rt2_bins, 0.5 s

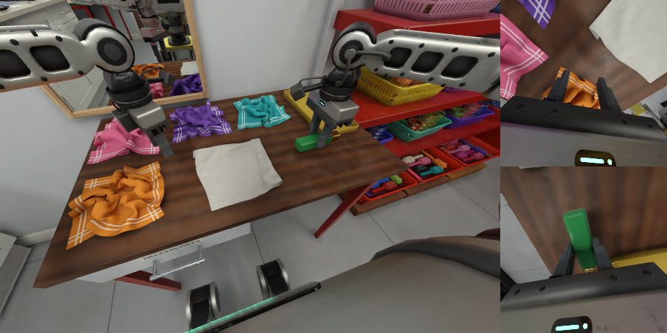R 394 -299 801, 0 0 -100, 100 2 0, 32. L 469 98 813, 0 0 -100, -86 -50 0, 48. Base. Head -17 50. Camera 113 -23 1099, 61 -19 -77, -30 -96 0

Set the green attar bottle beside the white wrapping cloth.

0 135 187 134 128 128 128 188 92 147 128 129 128 184 144 128 128 128 128 128
